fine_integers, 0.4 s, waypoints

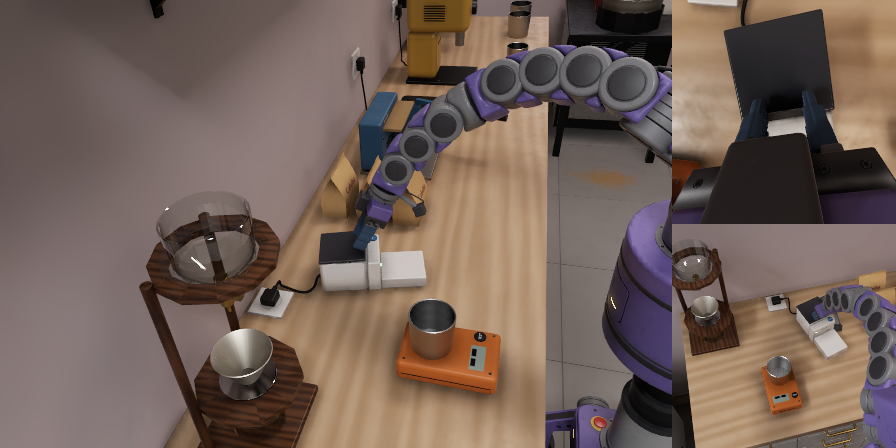R 720 37 117, 42 13 -90, 28 -96 0, 40. Base. Camera 400 988 898, 30 -75 -59, -95 -31 -8
72002,3664,11709,-29677,-4303,-6847,4001,0,0,0

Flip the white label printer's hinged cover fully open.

73169,4039,15325,-29665,-4313,-6962,3701,7,21,-1
